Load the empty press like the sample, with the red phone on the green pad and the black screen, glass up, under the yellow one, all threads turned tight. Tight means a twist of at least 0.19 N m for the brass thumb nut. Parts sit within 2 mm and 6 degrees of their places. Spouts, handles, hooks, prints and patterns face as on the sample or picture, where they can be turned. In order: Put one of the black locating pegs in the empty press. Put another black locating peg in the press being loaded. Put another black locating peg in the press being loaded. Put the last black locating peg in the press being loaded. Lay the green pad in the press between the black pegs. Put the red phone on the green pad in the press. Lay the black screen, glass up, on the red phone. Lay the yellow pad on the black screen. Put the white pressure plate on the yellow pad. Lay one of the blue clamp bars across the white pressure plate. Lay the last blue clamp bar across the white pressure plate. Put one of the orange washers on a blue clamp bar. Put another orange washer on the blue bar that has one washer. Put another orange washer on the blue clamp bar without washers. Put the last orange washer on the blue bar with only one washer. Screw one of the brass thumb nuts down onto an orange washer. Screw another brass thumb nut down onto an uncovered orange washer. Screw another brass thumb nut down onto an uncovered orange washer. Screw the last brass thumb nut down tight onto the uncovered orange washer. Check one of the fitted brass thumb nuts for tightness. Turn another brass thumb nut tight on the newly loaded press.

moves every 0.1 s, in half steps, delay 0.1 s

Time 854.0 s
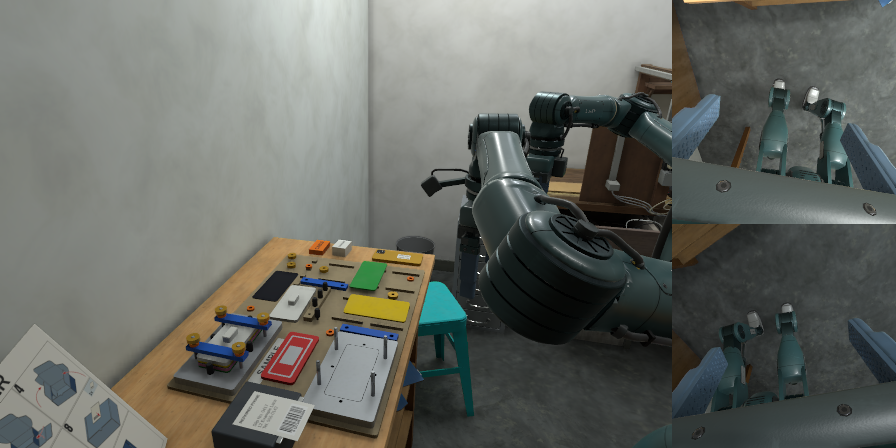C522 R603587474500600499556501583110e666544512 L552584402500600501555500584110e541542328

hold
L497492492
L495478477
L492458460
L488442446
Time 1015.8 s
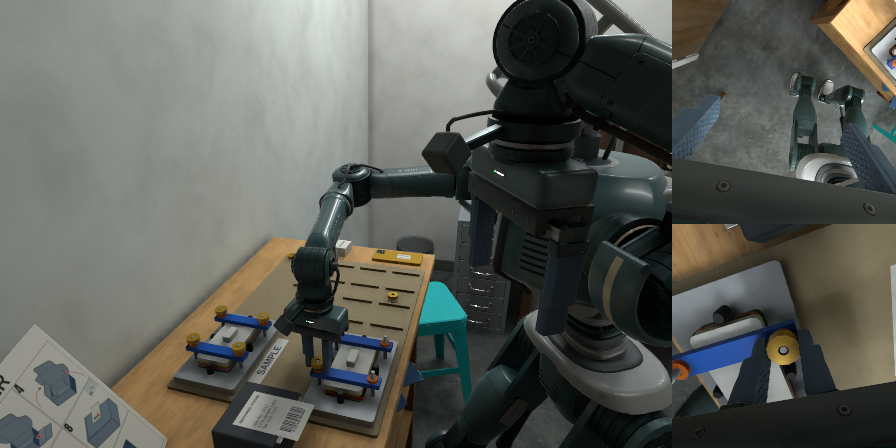C522 R486642422501600500408501538025e506575493 L539553340499600500481499598110e595533304

R500500500500584500500
R498500501500604500500
R498500501500606500500
R498500501500608500500
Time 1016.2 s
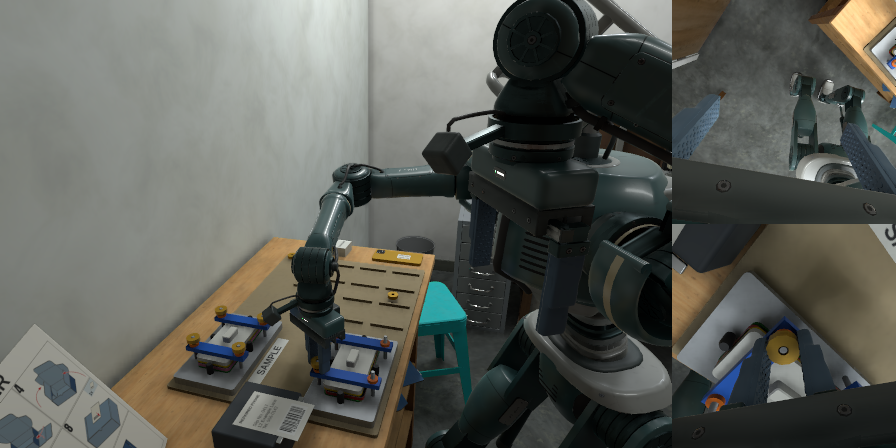C522 R487642421501600499445501583025e506575493 L539553340499600500481499598110e595533304

R498500501501608502500e500496500
R498500504501608502500
R498500504500606500500
R498500504500608500500
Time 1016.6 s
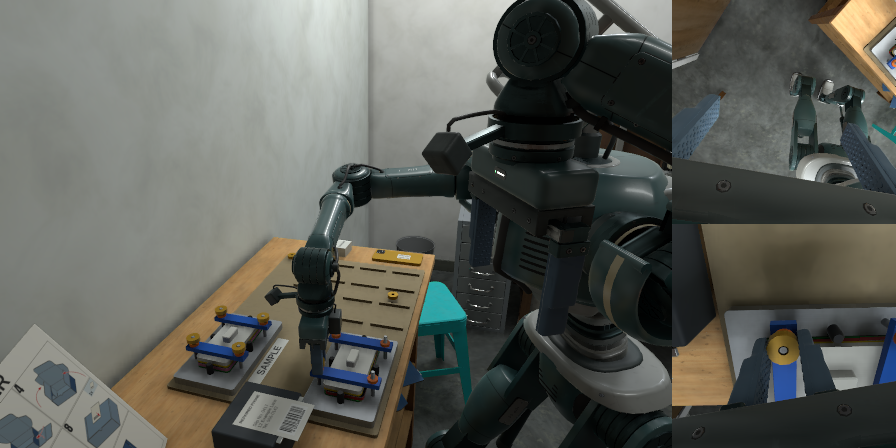C522 R487642421501600500530500595025e506576493 L539553340499600500481499598110e595533304

R498500504501608502500
R498500505501606502500
R498500505500606500500
R499500507500608500500e500498504
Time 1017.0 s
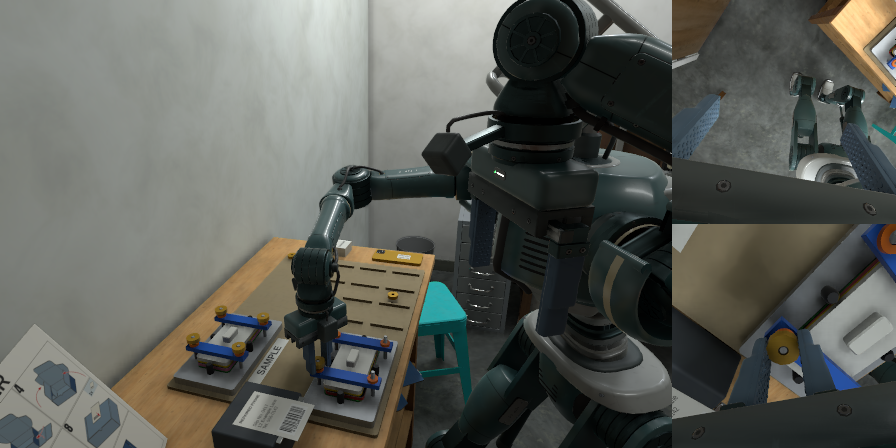C522 R486642421501600499584500554025e506576493 L539553340499600500481499598110e595533304

R499500507501608502500
R499500507503608501500
R499500507502608499500
R501500506500608500500
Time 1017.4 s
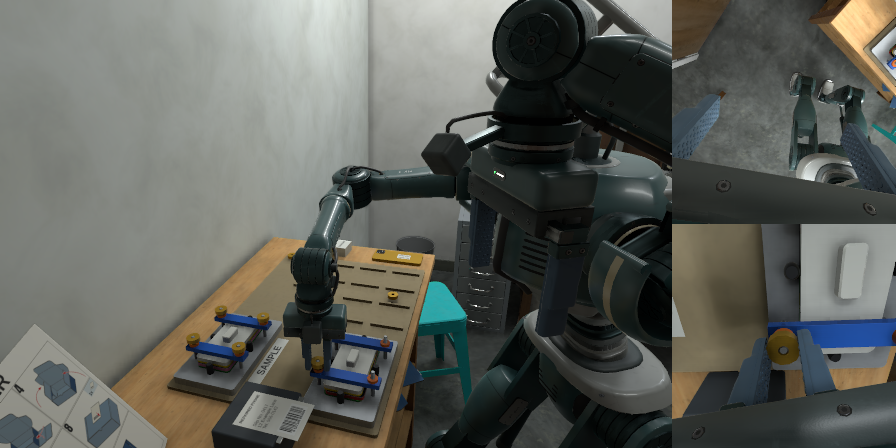C522 R486642421501600499598499478025e506577493 L539553340499600500481499598110e595533304

R502500508503606501500
R502500508502606499500e499498498
R504500507502608499500e500496504
R503500505502606499500
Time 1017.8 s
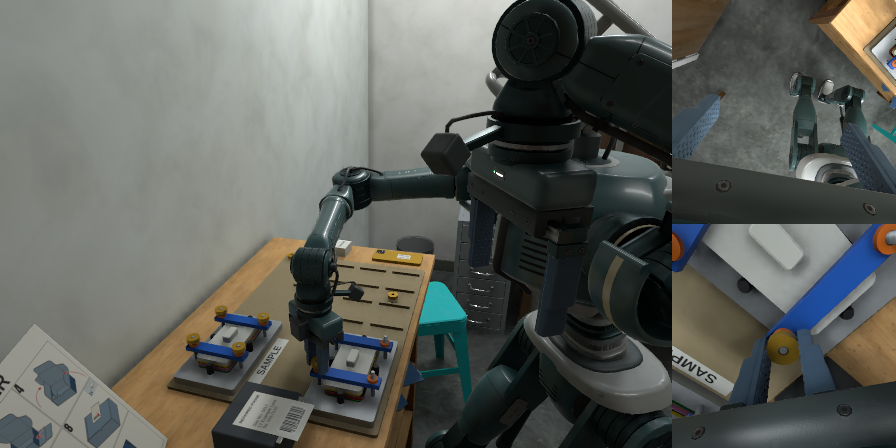C522 R486642421500600499553499415025e506577493 L539553340499600500481499598110e595533304

R503500505502606499500
R505500504502608499500
R505500504500606500500
R505500504500606500500
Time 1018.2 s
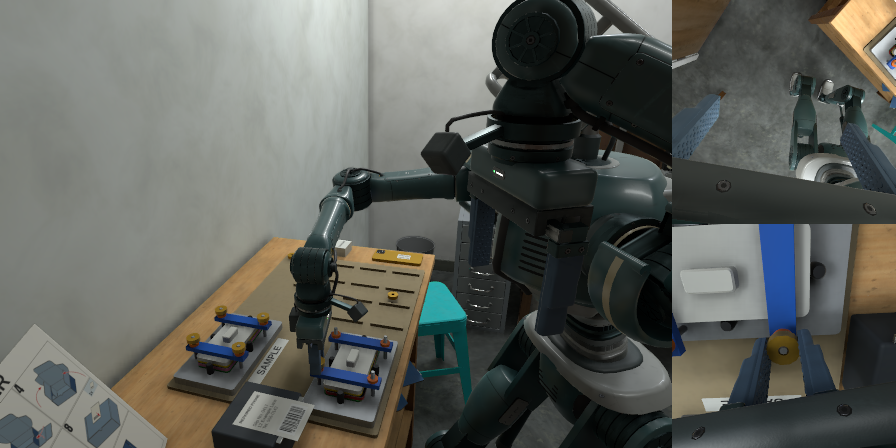C522 R486642421500600499467499405025e506578494 L539553340499600500481499598110e595533304

R504500502502606499500
R504500502502606499500
R504500502500606500500
R503500501500606500500e500500500
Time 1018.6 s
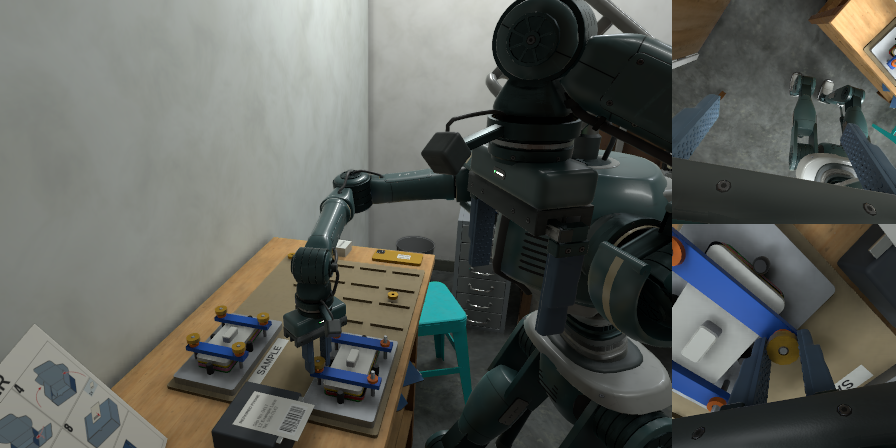C522 R486642422500600500410500457025e506580494 L539553340499600500481499598110e595533304

R503500501500598500500
R503500501500562500500
R502500499500524500500
hold
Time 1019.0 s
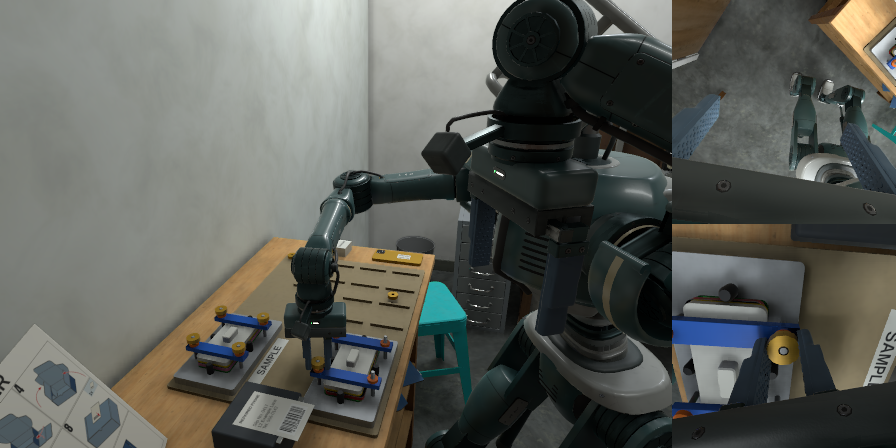C522 R486642422500600500400500503025e506580493 L539553340499600500481499598110e595533304

hold
R500500500500456500511
R500500500500412500500
R500500500500396500500
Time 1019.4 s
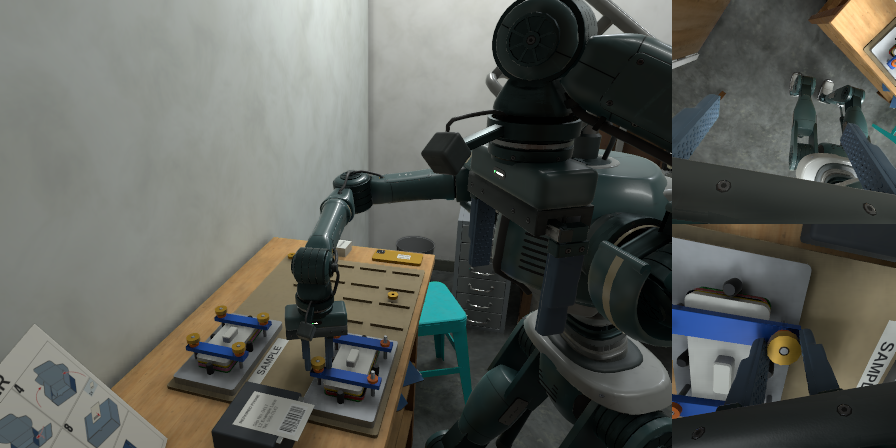C522 R486642422500600500402500481033e506580493 L539553340499600500481499598110e595533304

R500500500500394500500
R500500500500394500500
R500500500500392500500
R498500501502394499500
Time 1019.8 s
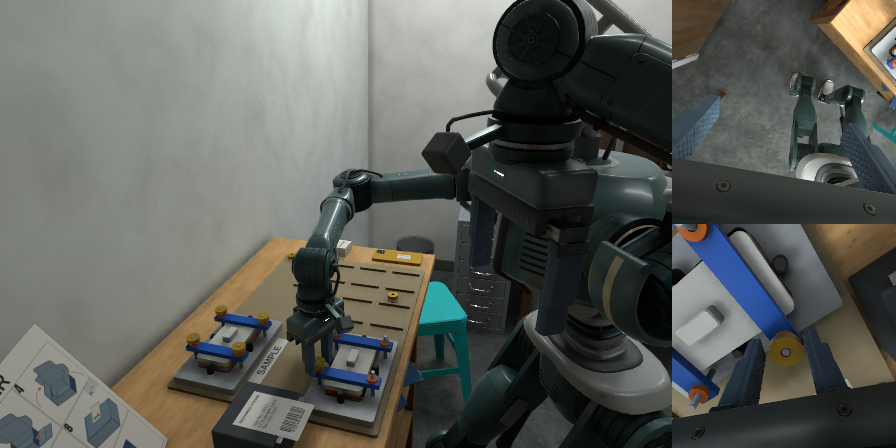C522 R486643422500600499444500417036e506579494 L539553340499600500481499598110e595533304

R498500501502392499500
R500500500500392500500
R502500499499392498500
R501500502500394500500
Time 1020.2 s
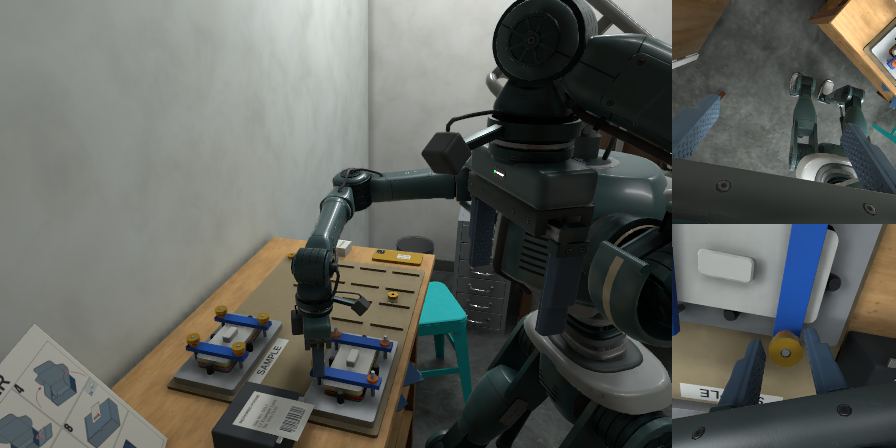C522 R486643422500600500520500402036e506578493 L539553340499600500481499598110e595533304

R500500500500394500500
R500500500500392500500
R500500500502392499500
R500500500502394499500
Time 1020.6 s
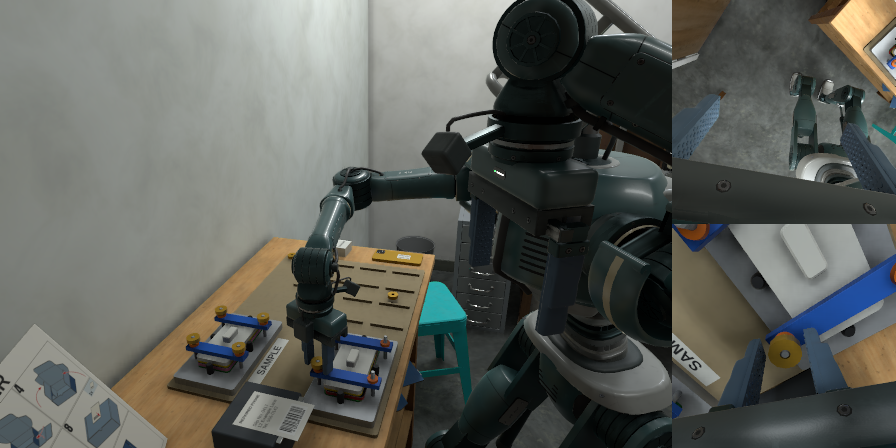C522 R486643422500600500588500453036e506577493 L539553340499600500481499598110e595533304

R500500500499392498500e499490498
R500500500499392498500
R498500501500392500500
R500500500500394500500
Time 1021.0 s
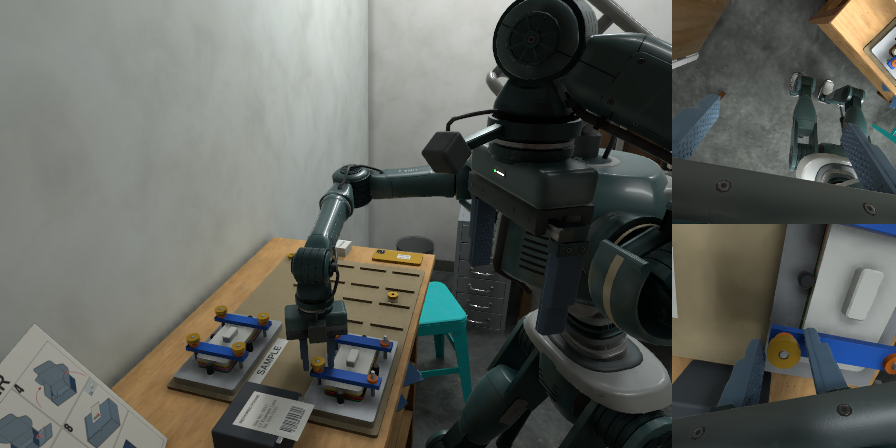C522 R486643422501600500595500531036e506576493 L539553340499600500481500598110e595533304

R500500500500394500500
R500500500500394500500
R500500500500394500500
R500500500501394497500
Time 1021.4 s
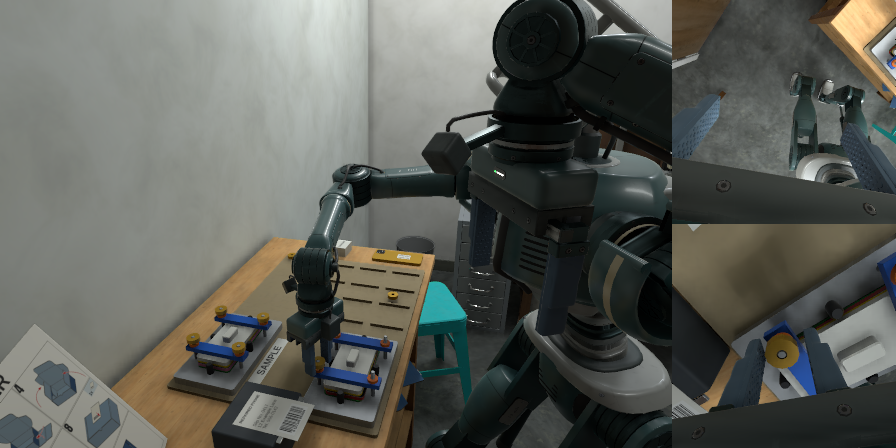C522 R486643422500600499545500589036e506576493 L539553340499600500481499598110e595533304

R500500500502394499500
R500500500500394500500
R500500500500392500500
R500500500500394500500
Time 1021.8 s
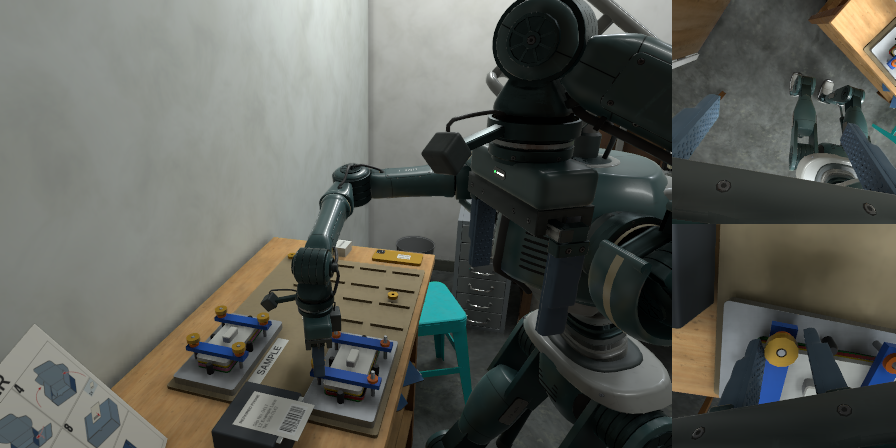C522 R486643422500600500478500598036e506575493 L539553340499600500481499598110e595533304

R500500500500394500500
R500500500502392499500
R500500500502400499487
R500500500500438500500
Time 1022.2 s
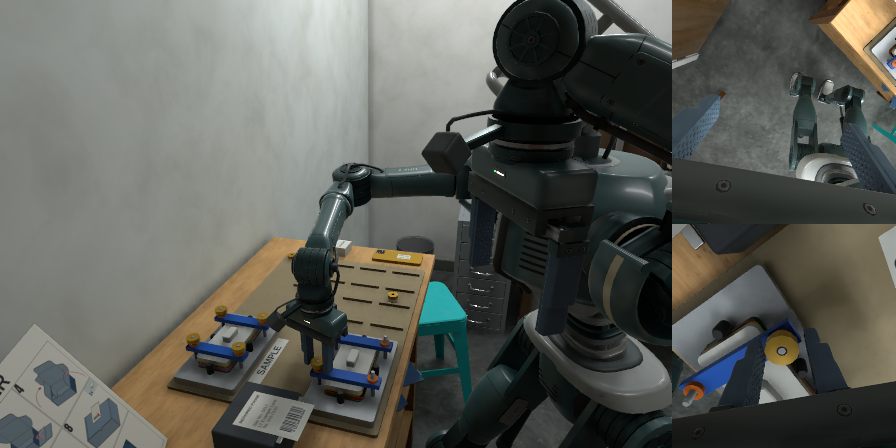C522 R486643422500600500415500553036e506575493 L539553340499600500481499598110e595533304

R500500500500486500500
R500500500500542500500
R500500500500584500500
R500500500500602500500
